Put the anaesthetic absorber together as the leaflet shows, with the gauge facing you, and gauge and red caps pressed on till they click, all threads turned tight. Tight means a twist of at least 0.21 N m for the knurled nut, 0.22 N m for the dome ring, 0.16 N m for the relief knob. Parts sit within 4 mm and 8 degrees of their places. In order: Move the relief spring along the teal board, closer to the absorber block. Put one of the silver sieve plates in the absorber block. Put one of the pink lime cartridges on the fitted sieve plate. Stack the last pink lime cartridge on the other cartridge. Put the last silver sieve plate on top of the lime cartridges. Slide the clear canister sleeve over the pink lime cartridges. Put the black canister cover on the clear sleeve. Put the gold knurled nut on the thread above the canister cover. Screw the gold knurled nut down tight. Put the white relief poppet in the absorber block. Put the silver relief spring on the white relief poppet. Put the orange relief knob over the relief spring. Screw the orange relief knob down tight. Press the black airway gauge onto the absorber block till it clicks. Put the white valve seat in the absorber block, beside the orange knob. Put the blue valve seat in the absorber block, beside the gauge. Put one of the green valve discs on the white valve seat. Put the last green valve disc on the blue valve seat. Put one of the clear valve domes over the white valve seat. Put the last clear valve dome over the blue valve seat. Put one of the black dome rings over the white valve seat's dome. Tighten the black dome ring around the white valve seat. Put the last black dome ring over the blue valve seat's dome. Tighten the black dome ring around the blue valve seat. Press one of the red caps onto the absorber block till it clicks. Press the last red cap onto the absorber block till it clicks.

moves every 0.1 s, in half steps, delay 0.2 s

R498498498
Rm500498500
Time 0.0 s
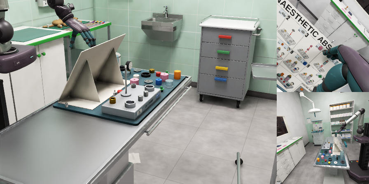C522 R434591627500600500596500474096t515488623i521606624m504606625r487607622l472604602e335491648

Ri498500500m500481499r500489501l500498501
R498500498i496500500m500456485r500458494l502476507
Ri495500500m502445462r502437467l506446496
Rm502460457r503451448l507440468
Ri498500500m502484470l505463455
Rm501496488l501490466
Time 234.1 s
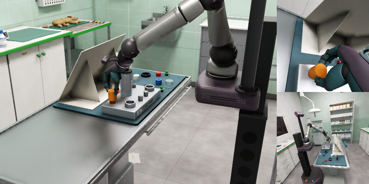C522 R473627578500600500454500589031t515523625i524569625m506569625r490543556l478542551e562532544

R502500503499632498500t502507499r500500501
R504500502499624498500t503509498
R504500502498590497500i500497499
Rt503508498
Rt503509498m500496499r500500499
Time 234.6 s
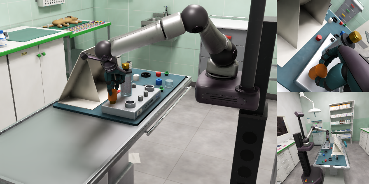C522 R473628578499600501544500590032t514523624i523570625m506570625r490543557l478542551e546547542

R504498502499506498500t503512497i499495499m500495499
Rt503515497i499494499m500494499
hold
hold
R502498503500498500500t501507498i500497499m500497499
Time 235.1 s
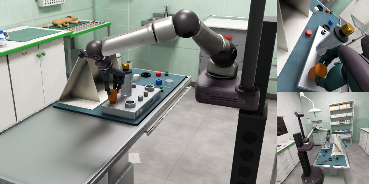C522 R473628578500600500556500583031t515524624i523570625m506569625r490543556l478542551e543549543

R502498503500490500500t500500499i500500499m500500499
R502498503500454500500t500498500i500502500m500502500
R501498502498414501500t500497500i500505500m500505500
R503498501500382500500i500504500
R504498499500370500500i500501500
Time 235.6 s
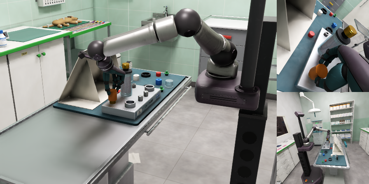C522 R472628578500600500537500593036t515521624i524572625m506572625r490543556l478542551e548545542

R504498499500366500500t500499500
R504498499500364500500
R504498499501364502500
R504498499501366502500
R506500498501376502500t500501500
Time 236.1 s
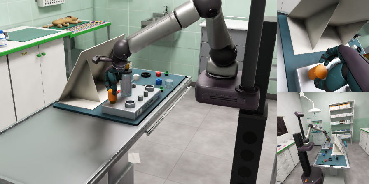C522 R472627578501600500446501584041t515518624i524573625m506574625r490543556l478542551e564528548

R503500498499384503500
R503498498499400503500i500501500r500500503l500499503
R502496499499418503500t500499500m500501500r500499504e479458631
R503494501499434503500t500499500i500502501r500497504l501498506
R503494501498444501500r500498505l500499503
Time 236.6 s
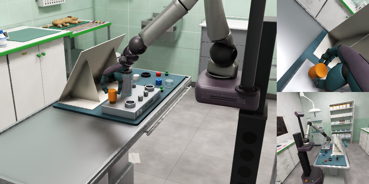C522 R473628578501600501401501515041t515519624i524574625m506575625r490542559l478541554e563514574

R501494502498448501500r500499505l500500503e479488620
R501496502498450501500m501500500l500500502
R501496502498450501500r500500502
R501496502498448501500r500500502e478512630
R501494502498448501500l501500501
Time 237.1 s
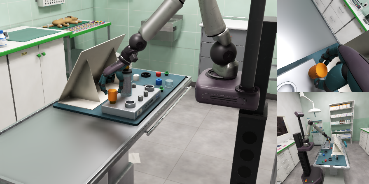C522 R473628578501600501402501481042t515518624i524575626m506575625r490540565l478540558e558511598

R501494502498448501500e480526619
R503496501497444499500e478534615
R502498499497424499500l500499501
R502498499497402499500
R501496502496384501500
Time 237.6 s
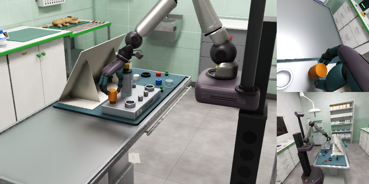C522 R473628578501600501418501443042t515518624i524575626m507575625r490540566l479540559e553517623

R501494504497374502500e441616621
R502496506498370501500
R502498503498370501500
R504502502499400498500
hold
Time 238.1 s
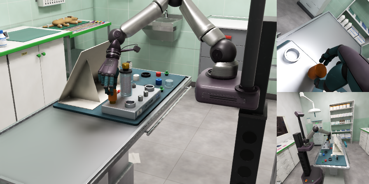C522 R472627578499600500501500400042t515518624i524575626m507575625r490540566l479539560e541539646

R506502501501476497500
hold
hold
hold
R501500502500502500500t500505500i500495500m500496500
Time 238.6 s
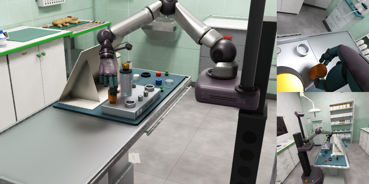C522 R473627578500600500518500402042t515518624i524575626m507575625r490540566l479539560e536545646

R503498501500504500500
R503498501500508500500i500495500m500496500
R503498501500516500500t500503500m500499500
R503498501500550500500t501513497i499493498m499495498r500500498l500501498
R503498501500588500500t502522494i499490497m499491497r500500497l501500497
R503498501501616502500t503520495r500500497l501500497
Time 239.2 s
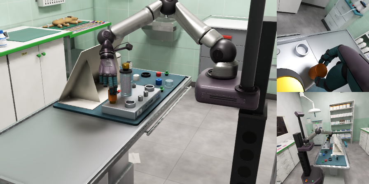C522 R473628578500600500511500401034t514522624i524570626m507571625r490540566l479539560e538543646

R503498501499626503500i499490498m500491498r500500497l501501497
R503498501499624503500r500500497l501500498
R503500501500618500500t502518495i498491498m500492498r500500497l500500498
R501498502500600500500t502516496i498492498m500494498r500500497l500500498
R501498502501580502500t503513497i499494499m500495499l500500498
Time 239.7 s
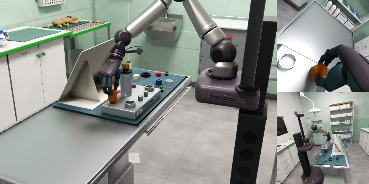C522 R473628578501600500429501429031t514524624i524569625m506570625r491540561l479539555e551522632

R501498502499564503500t503512498r500501497l500501498
R501498502501556502500t502511498i499495499m500496499l500501498e523470382
R501498502501552502500
R503498501501550502500t501509498m500497499r499501499l500501499
R501498502501550502500i499496499
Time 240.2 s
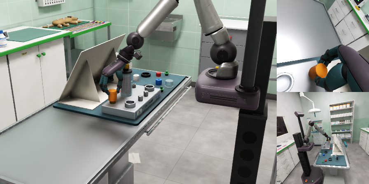C522 R473628578500600500404500472031t515523624i524569625m506570625r491541557l479541552e557512605

R501498502500552500500r499501499e525502371
R501498502502552499500t502511498r500501499
R501498502502552499500t502513498i499494499m500496499r500502499e523516386
R501498502503558501500t502514497m500495499
R501498502503576501500t502513497e525538371
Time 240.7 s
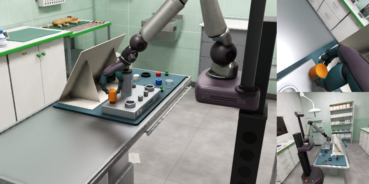C522 R473628578501600499400501505032t515523624i523569625m506570625r490542556l478541551e562512580

R501498502503594501500t502512498m500496499
R501498502501610502500t501511498
R501498502501622502500t501510498i500495499m500497499
R501498502501628502500t501509498i500496499
R501498502502632499500t501508498i500497499m500498499
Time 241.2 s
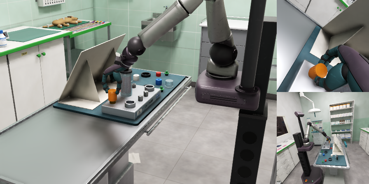C522 R473628578500600499422501562032t515523624i523569625m507570625r490543556l478541551e565523553

R501498502502632499500m500499500
R503500501501632497500
R504500502499632498500t503512498i499497499m499497499
R504500502499628498500t504513498i499496499m499496499
R504500502499594498500i499495499m500495499
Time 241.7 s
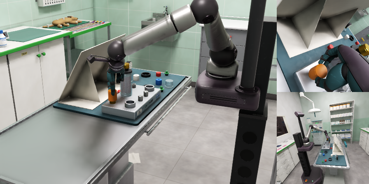C522 R473628578499600500514500599032t514523624i524569625m506570625r490543556l478541551e553541541

R504498502499554496500
R504498502t503511498m500496499
Rt503510498i499495499
Rt502508498i499496499m500497499
hold
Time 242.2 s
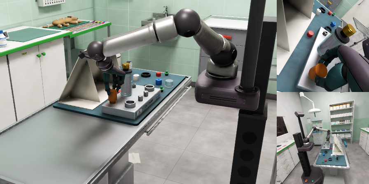C522 R473628578500600501553499585032t515523624i524569625m506570625r490543556l478541551e544548543

R504498502498498501500t501504500i500498500m500499500
Rt500501500i501500500m499500500
R504498502498478501500t500499500i500502500m500502500
R501500502500440500500t500497500i500504500m500504500
R503500501500402500500t500497500i500505500m500505500
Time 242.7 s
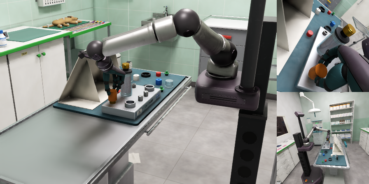C522 R473628578500600500551500586034t515521625i524570625m506571625r490543556l478541551e545547543

R504498499500380500500m500503500
R504498499500372500500i500502500r500499502l500499502
R503498501501370502500r500497503
R502498499501370502500r500498506l500498505
R503498498501370502500r500499505l500499504
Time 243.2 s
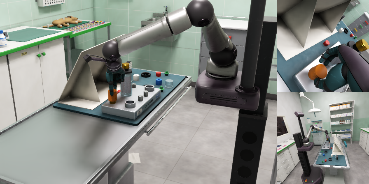C522 R473628578500600499474501597042t515518625i524575625m506575625r490542558l478541553e560533544

R505500497501372502500r500500504
R504500499500378500500l501500502
R504500499498386501500r500500502
R502496499499408503500r500500502l501500502
R502494499498428504500r500500502e482464618
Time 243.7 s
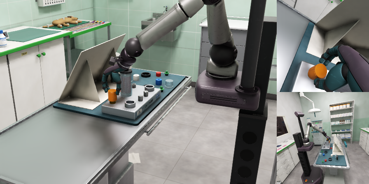C522 R473628578502600500412501547042t515518625i524575625m506575625r490540563l478539557e564517565

R502494499499440503500l500500502
R503496501499446503500
R501494502498448501500
R501496502498450501500e478496623
R501494502498450501500
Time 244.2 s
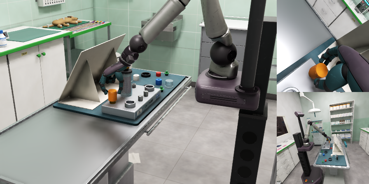C522 R473629578501600501400501498042t515518625i524575625m506575625r490540566l479539560e559512589

R502494499498450501500
R501494502498450501500e481520620
R501496502498448501500
R503498501497432499500e474546635
R502498499497412499500
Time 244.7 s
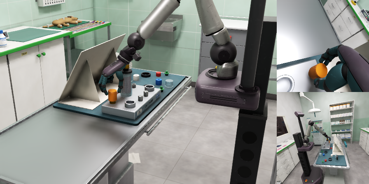C522 R473628578500600501407501462042t515518625i524575625m506575625r490540566l479539560e555514614

R501496502497394499500
R501494502497382502500
R502494503497374502500
R502498503497372499500e426616566
R503500505499396498500
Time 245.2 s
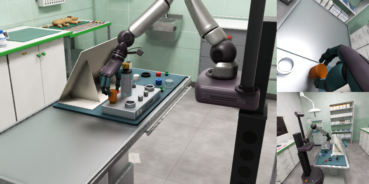C522 R473628577500600501453501412042t515518625i524575625m506575625r490540566l479539560e546532643

R504502502499436498500
hold
hold
hold
R501500502
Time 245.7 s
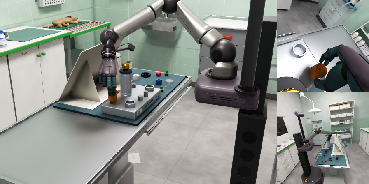C522 R473628578500600500506500400042t515518625i524575625m506575625r490540566l479539560e538543647

Rt500506500i500495500m500495500
R503498501500502500500
R503498501500504500500t500506500i500495500m500495500
R503498501500508500500t500501500i500499500m500499500
R503498501500520500500t502515496i499493498m500493497r500500499l500500498
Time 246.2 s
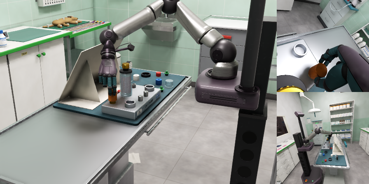C522 R473628578500600500506500400034t515522625i524571625m506571625r490540566l479539560e538543647

R503500501500556500500t503528491i498487496m500487495r500500497
R503498501500596500500t504532488i498485495m500485494l501500497
R503498501500624500500t503530489i498486496m499487495r500500497
R502498499501632502500i498485496m499486495r500500497l501501498
R502498499499616503500t503529490l501501498
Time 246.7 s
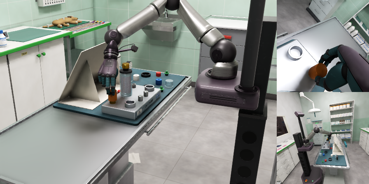C522 R473628578501600500470501405030t515524624i524569625m507570625r490540563l479539557e546532643

R501498502499596503500t504528491i498487497m500487496r500500497l500500498
R501498502499582503500t504526492i498489497m500488496l500500498
R501498502501574502500t504523493i499490498m500490497r500501497l500500498
R501498502501564502500t503522494i499490498l500501498e525464361
R501498502501556502500t503521494i499491498m500491497r500501498l500501498
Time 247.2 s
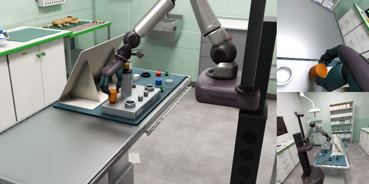C522 R473628578501600500412501452030t514524624i524569625m506569625r490540559l479540554e555514615

R501498502500552500500t503520495
R501498502500550500500m499491498r499501499l500501499e522494373
R501498502501550502500l500501499e523502375
R501498502503554501500
R501498502503558501500e527520367
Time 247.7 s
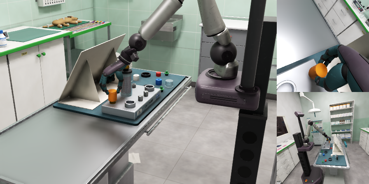C522 R473628578501600499400500491031t515524624i524569625m506569625r490542557l478542551e560511590

R501498502503562501500
R501498502503564501500e523534386
R501498502503576501500
R501498502502600499500
R501498502503622501500
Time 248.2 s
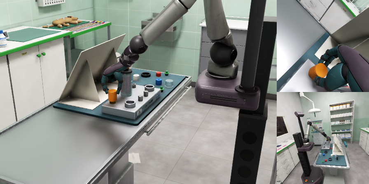C522 R473628578500600499408501539031t515523624i524569625m506569625r490542556l478542551e565517565

R501498502503634501500
R501498502501638502500t502520495i498492498m500493497r500501499
R501498502500640500500
R501500502500630500500t502519495i499493498
R503500501501610497500t503520495
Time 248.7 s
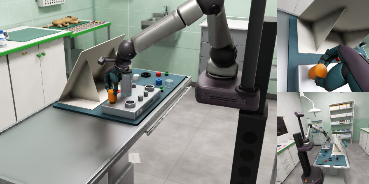C522 R473628578499600500466500594031t515523624i524568625m506569625r490543556l478542551e561535542

R504498502501586497500t503521494i499492498
R504498502499568498500t505522494m500491497
R504498502499554498500m500490497
R504498502499546498500t508522494
R504498502499540498500
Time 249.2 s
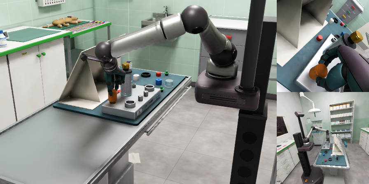C522 R472628578499600501535500594030t511524624i524568625m506570625r490543556l478542551e548546541

R504498502499538498500
R504498502499532498500t510520495
hold
hold
Rt512519495m499491497
